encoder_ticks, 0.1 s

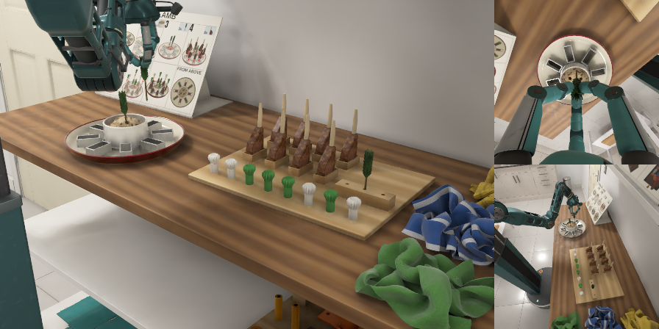R joints -41 40 103 -21 -107 -162, 479 288 1078, 0 -3 -100, -99 -17 0, 10, tips 0 -14 151, 12 7 152, -11 6 152. Torso joints 723. Base. Camera -402 -833 1415, 68 61 -40, 66 -75 -1
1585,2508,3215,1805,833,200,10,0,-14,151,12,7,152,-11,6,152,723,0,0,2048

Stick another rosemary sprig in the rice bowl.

1533,2499,3168,1818,891,220,0,0,-5,147,-1,-1,144,0,-2,145,723,0,0,2048
